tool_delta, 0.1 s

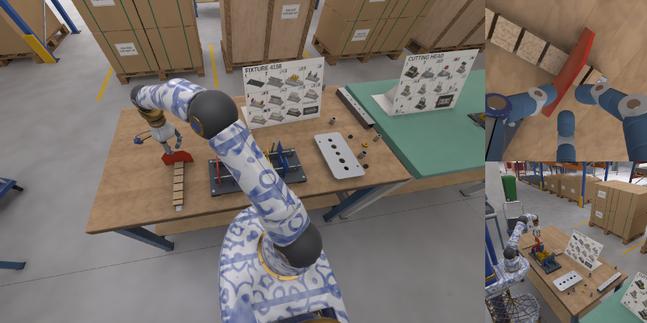R -298 596 460, 0 100 0, -17 0 99, 21, tips 0 -19 147, 16 9 146, -16 10 146. Base. Camera 714, 0 83 55, 100 0 0

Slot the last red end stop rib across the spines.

R500501523500500500501i500500500m500500500 B500500500
